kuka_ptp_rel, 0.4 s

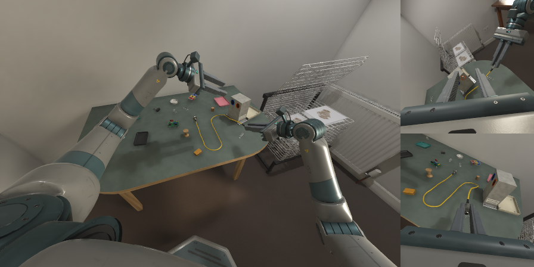R joints 36 19 -23 112 -130 78 -17, 687 -54 133, 52 64 -57, 82 -56 12, 13. L joints 59 36 -34 107 -105 68 -29, 712 104 301, 50 -72 -47, -86 -35 -38, 45. Torso joints 665. Base. Camera 133 25 593, 67 21 -71, 30 -95 0

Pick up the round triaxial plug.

R: PTP_REL {A1 9.50, A2 0.57, A3 -0.68, A4 -9.58, A5 14.94, A6 2.64, A7 -15.50}
R: GRIP(0.0)
